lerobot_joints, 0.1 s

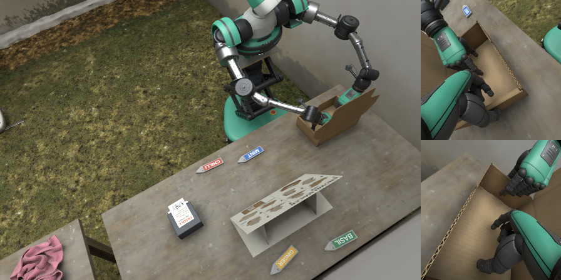R joints 77 12 -67 53 91 -66 -56, 608 25 797, 1 1 -100, 8 100 1, 46, tips 15 5 124, 14 89 126, 6 44 73, -10 41 65, -21 40 58. L joints 85 38 -76 69 100 -76 -61, 591 175 836, 0 19 -98, -4 98 19, 16, tips 16 -25 125, 15 -69 125, 6 -43 74, -10 -40 66, -22 -39 59. Torso joints 200. Base. Camera 1143 -727 2049, -52 15 -84, 46 88 -13
{"right_j1.pos": 76.8, "right_j2.pos": 11.8, "right_j3.pos": -66.7, "right_j4.pos": 52.6, "right_j5.pos": 90.9, "right_j6.pos": -66.0, "right_j7.pos": -55.7, "right_grip.pos": 48, "right_thumb_x.pos": 15.3, "right_thumb_y.pos": 5.1, "right_thumb_z.pos": 124.1, "right_index_x.pos": 14.5, "right_index_y.pos": 89.3, "right_index_z.pos": 125.7, "right_middle_x.pos": 6.4, "right_middle_y.pos": 43.8, "right_middle_z.pos": 73.3, "right_ring_x.pos": -10.0, "right_ring_y.pos": 40.8, "right_ring_z.pos": 64.6, "right_little_x.pos": -21.0, "right_little_y.pos": 39.5, "right_little_z.pos": 58.3, "left_j1.pos": 85.0, "left_j2.pos": 37.8, "left_j3.pos": -75.8, "left_j4.pos": 68.7, "left_j5.pos": 99.7, "left_j6.pos": -76.4, "left_j7.pos": -61.2, "left_grip.pos": 17, "left_thumb_x.pos": 15.7, "left_thumb_y.pos": -24.6, "left_thumb_z.pos": 124.8, "left_index_x.pos": 15.4, "left_index_y.pos": -68.8, "left_index_z.pos": 125.4, "left_middle_x.pos": 6.0, "left_middle_y.pos": -43.3, "left_middle_z.pos": 73.9, "left_ring_x.pos": -10.2, "left_ring_y.pos": -40.2, "left_ring_z.pos": 65.6, "left_little_x.pos": -21.7, "left_little_y.pos": -39.0, "left_little_z.pos": 59.2, "t1.pos": 199.6, "forward.pos": 0.0, "left.pos": 0.0, "turn_left.pos": 0.0}

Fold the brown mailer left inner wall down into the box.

{"right_j1.pos": 76.6, "right_j2.pos": 10.9, "right_j3.pos": -67.4, "right_j4.pos": 50.7, "right_j5.pos": 90.3, "right_j6.pos": -66.3, "right_j7.pos": -56.3, "right_grip.pos": 48, "right_thumb_x.pos": 15.1, "right_thumb_y.pos": 5.6, "right_thumb_z.pos": 124.7, "right_index_x.pos": 15.5, "right_index_y.pos": 88.2, "right_index_z.pos": 125.2, "right_middle_x.pos": 6.5, "right_middle_y.pos": 43.8, "right_middle_z.pos": 73.0, "right_ring_x.pos": -10.1, "right_ring_y.pos": 40.8, "right_ring_z.pos": 64.5, "right_little_x.pos": -21.5, "right_little_y.pos": 39.6, "right_little_z.pos": 57.6, "left_j1.pos": 86.7, "left_j2.pos": 36.1, "left_j3.pos": -78.1, "left_j4.pos": 68.5, "left_j5.pos": 96.0, "left_j6.pos": -78.0, "left_j7.pos": -58.3, "left_grip.pos": 15, "left_thumb_x.pos": 15.9, "left_thumb_y.pos": -26.0, "left_thumb_z.pos": 124.8, "left_index_x.pos": 15.3, "left_index_y.pos": -68.4, "left_index_z.pos": 125.4, "left_middle_x.pos": 6.0, "left_middle_y.pos": -43.8, "left_middle_z.pos": 74.3, "left_ring_x.pos": -10.3, "left_ring_y.pos": -40.2, "left_ring_z.pos": 65.5, "left_little_x.pos": -21.4, "left_little_y.pos": -39.0, "left_little_z.pos": 59.2, "t1.pos": 199.6, "forward.pos": 0.0, "left.pos": 0.0, "turn_left.pos": 0.0}
